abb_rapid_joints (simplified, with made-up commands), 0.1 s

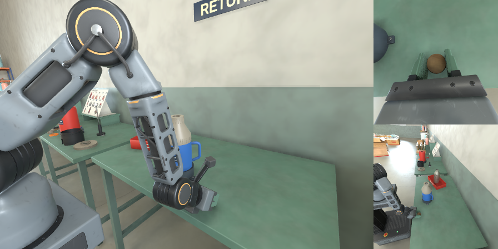R joints 48 42 127 133 46 10, 435 -262 36, 80 -9 -59, -12 -99 -1, 38. Torso joints 462. Camera 21 -468 399, 80 54 -26, 55 -84 -4
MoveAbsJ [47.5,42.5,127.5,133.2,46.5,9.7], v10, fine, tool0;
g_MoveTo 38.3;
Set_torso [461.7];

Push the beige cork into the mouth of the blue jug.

MoveAbsJ [47.5,41.8,127.7,132.9,46.2,10.1], v30, fine, tool0;
g_MoveTo 28.5;
